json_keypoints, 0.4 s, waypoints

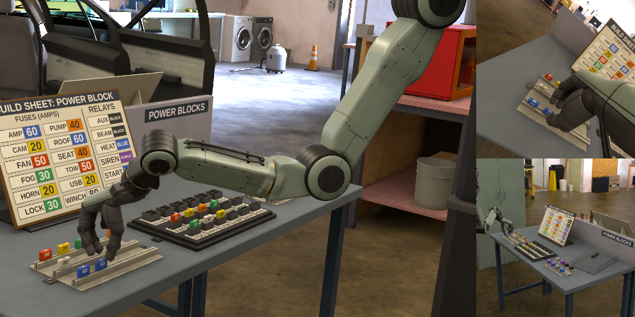R 520 445 56, 0 0 -100, 100 3 0, 24, tips 20 34 149, 30 78 150, 8 78 149, -13 48 79. Base. Camera -454 1342 613, 57 -78 -25, -80 -60 8
{"arm": {"points": [519.5, 445.0, 176.2, 497.7, 444.5, 56.2, 541.9, 445.7, 56.3], "thumb": [19.6, 34.5, 149.0], "index": [30.4, 77.7, 149.7], "middle": [8.1, 77.8, 149.4], "ring": [-13.4, 48.4, 79.5]}, "base": [0.0, 0.0, 0.000]}

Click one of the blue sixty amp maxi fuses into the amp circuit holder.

{"arm": {"points": [519.7, 446.2, 161.0, 503.0, 445.9, 41.0, 537.0, 446.8, 41.1], "thumb": [19.6, 40.5, 148.0], "index": [30.4, 73.7, 149.7], "middle": [8.1, 73.8, 149.4], "ring": [-13.4, 48.4, 79.6]}}
